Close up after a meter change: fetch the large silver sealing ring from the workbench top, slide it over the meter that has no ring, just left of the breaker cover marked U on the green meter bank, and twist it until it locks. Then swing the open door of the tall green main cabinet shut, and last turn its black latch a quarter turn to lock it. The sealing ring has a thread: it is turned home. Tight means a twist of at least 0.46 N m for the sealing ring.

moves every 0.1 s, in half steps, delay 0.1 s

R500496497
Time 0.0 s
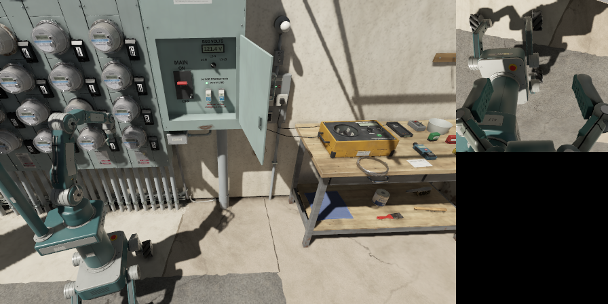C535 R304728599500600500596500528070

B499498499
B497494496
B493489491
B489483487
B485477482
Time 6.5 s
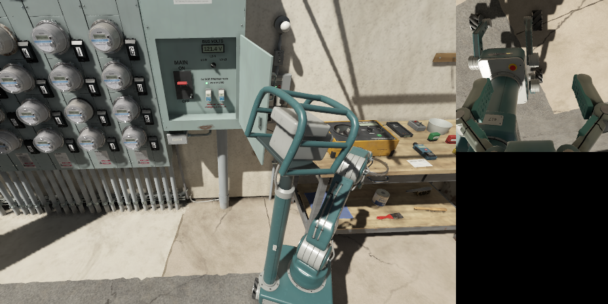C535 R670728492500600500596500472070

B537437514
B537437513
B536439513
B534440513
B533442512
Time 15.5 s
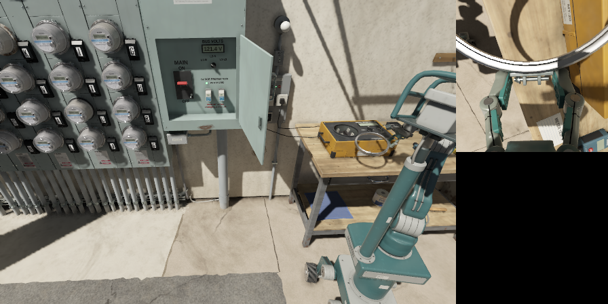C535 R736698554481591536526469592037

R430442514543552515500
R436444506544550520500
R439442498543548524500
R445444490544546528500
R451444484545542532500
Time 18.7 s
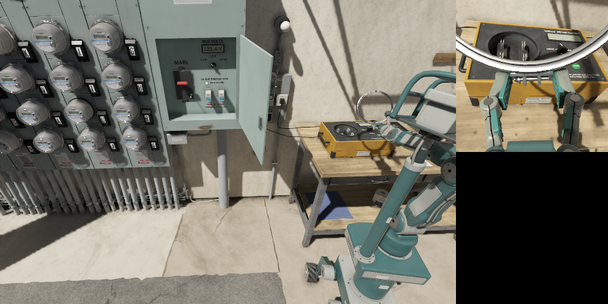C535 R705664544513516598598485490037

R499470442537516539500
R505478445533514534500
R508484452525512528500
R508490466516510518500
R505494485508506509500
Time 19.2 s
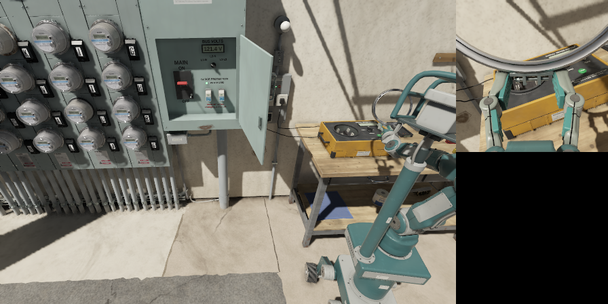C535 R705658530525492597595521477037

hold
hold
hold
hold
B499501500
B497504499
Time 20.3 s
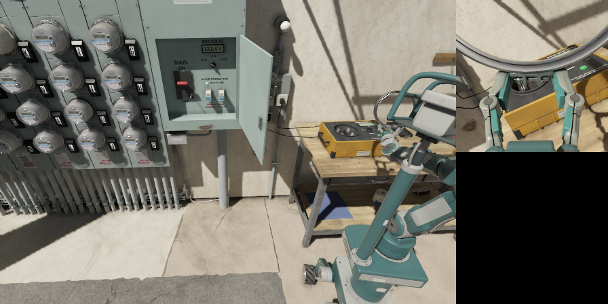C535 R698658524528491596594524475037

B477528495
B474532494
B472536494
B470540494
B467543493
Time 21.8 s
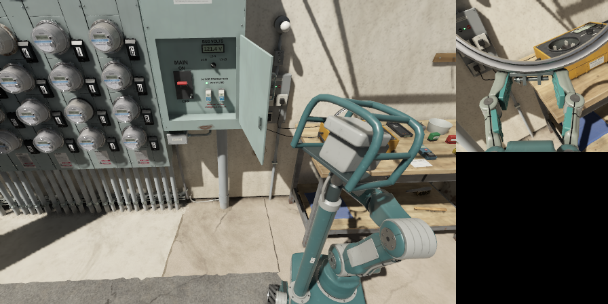C535 R622658479536491593591523467037

B455559490
B455559490
B455559490
B455558490
B457557490
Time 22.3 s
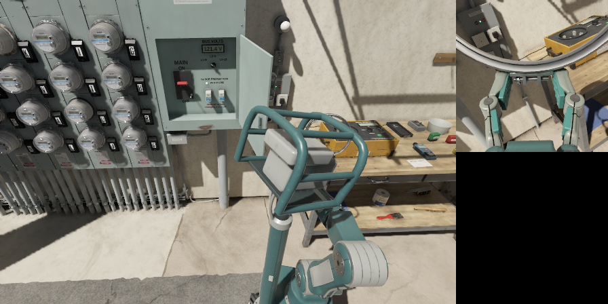C535 R589658462540491591590523463037

B458555490
B459553491
B461550492
B463548492
B465546492
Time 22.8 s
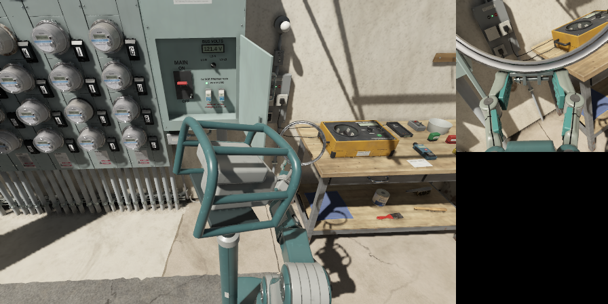C535 R560658449543491590589523460037

B467543492
B469540493
B472536494
B475533495
B478529495
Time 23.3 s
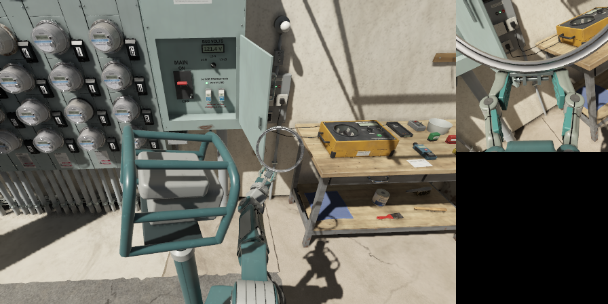C535 R537658439545491589588523458037

B480525495
B483521496
B487517497
B490513498
B493509499
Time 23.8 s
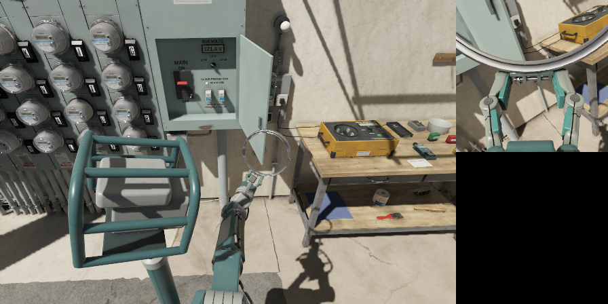C535 R526658434546491588587523457037

hold
B500502500
B503504502
B505508504
B508513505
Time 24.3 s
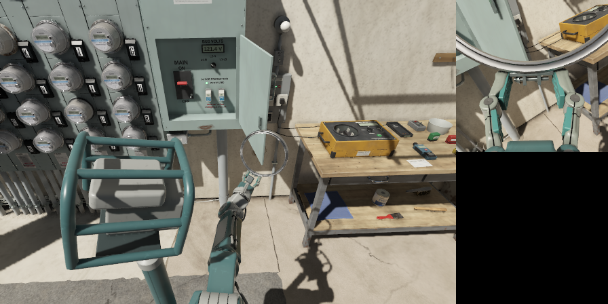C535 R524658435546491589587524457037

B511518507
B513522509
B515525511
B518528513
R497498500 B521531515
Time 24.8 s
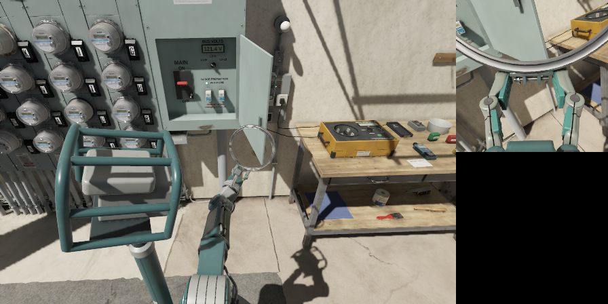C535 R511658447542491590589524460037

B523535516
B524539517
B526543519
B528546520
B530548522
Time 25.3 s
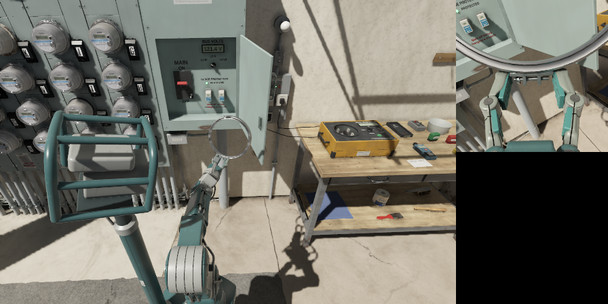C535 R487658468536491593591524467037

B532551523
B533553524
B534556525
B535558526
B537560526
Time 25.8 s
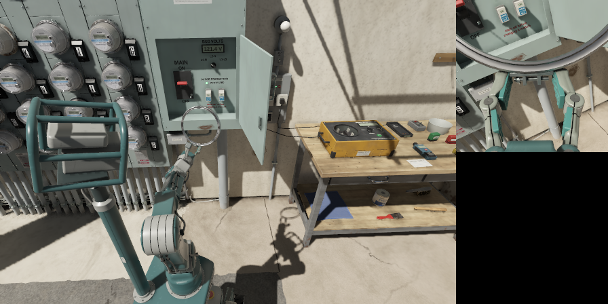C535 R453658493528491596594524475037

B538561527
B538562528
B538563528
B539564528
B540565529
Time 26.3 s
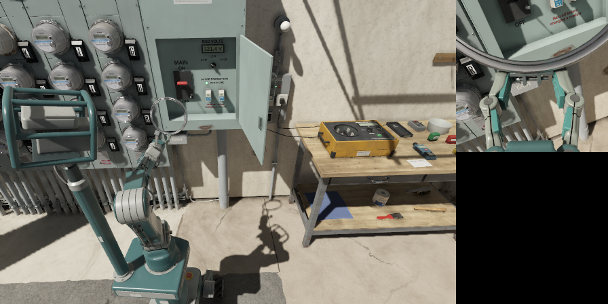C535 R411658517518491598596524485037

B540565529
B539565529
B539564529
B538563528
B538562527
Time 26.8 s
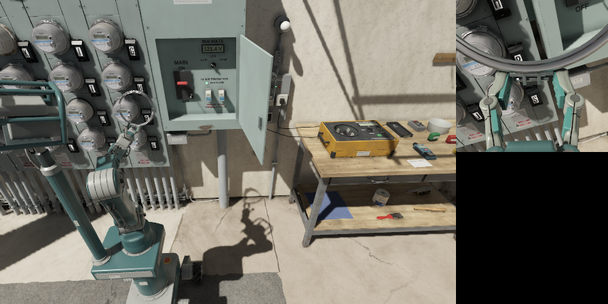C535 R364658538507491599597523495037

B537561527
B537560527
B536558526
B534556525
B533554524
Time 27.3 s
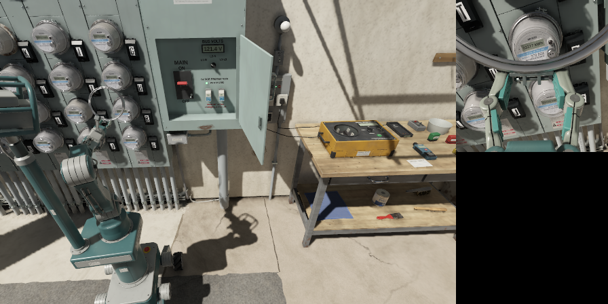C535 R320658553497491600597523505037

B531551523
B530548522
B528545520
B527542519
B525539518
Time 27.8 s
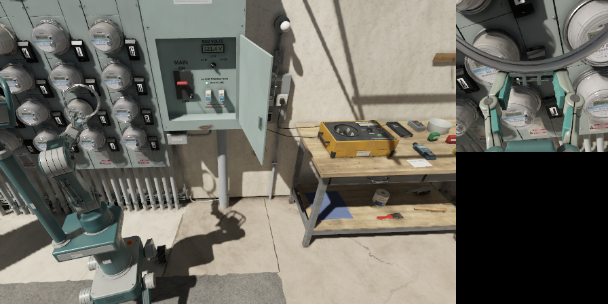C535 R284658561489491599596523513037

B522536516
B520532514
B518528513
B516525511
B513521509
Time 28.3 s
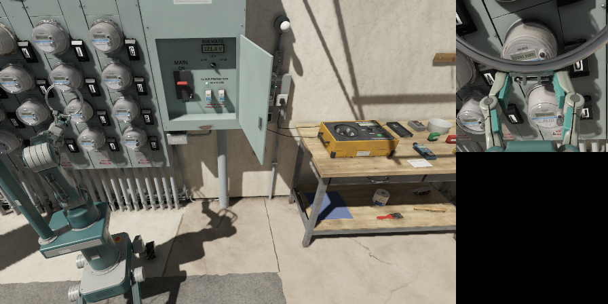C535 R260658565484491598596523518037

B510517507
B508512506
B505508504
B503504502
hold
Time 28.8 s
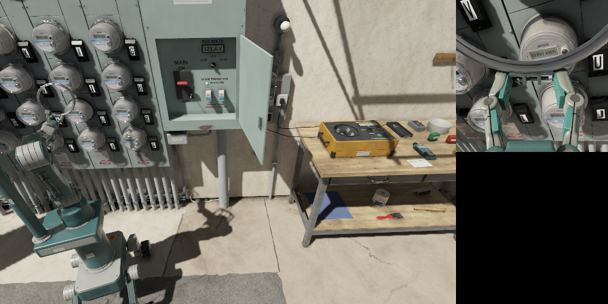C535 R251658566482491598595523520037

hold
hold
hold
R500500503
R493508517500504506500
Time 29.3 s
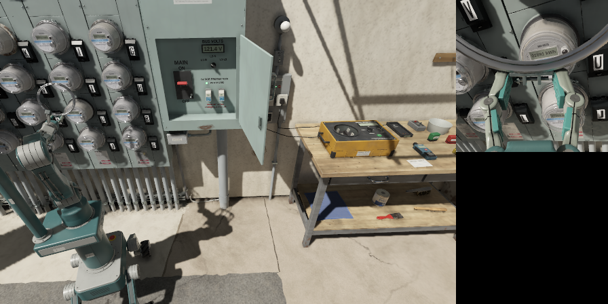C535 R251659566482491598595523520037

R487518536501510513500
R474536555500514518500
R465554569502518523500
R458570570504520526500
R455580564509520525500
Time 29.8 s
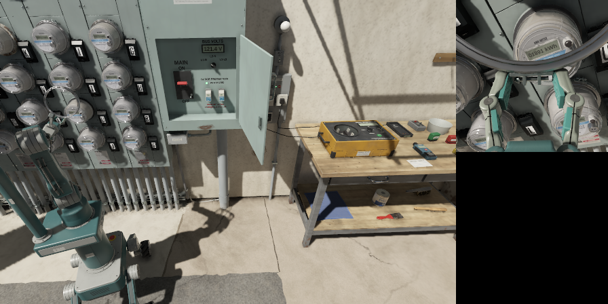C535 R243671581498488599591540507037

R455588551513518523500
R455594540514516519500
R459592526516512515500
R465584515518508511500
R474564504514506506500
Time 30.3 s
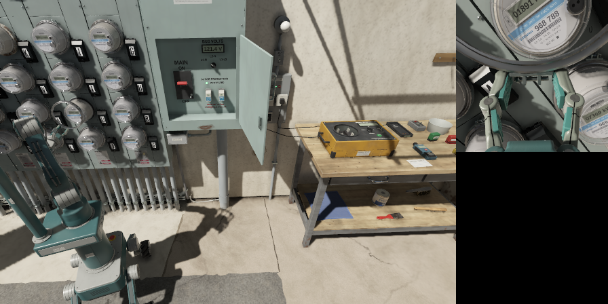C535 R232695591513476596584555502037

R483544499510504505500
R493520498
hold
R504496499
hold
